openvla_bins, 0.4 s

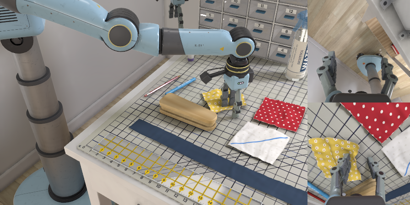R 242 20 1023, 4 78 62, 20 60 -77, 46. L 106 -357 1484, 4 79 61, 20 60 -78, 104. Camera 665, -4 -79 -61

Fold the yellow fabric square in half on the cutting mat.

122 94 127 128 128 128 112 128 128 128 128 128 128 255
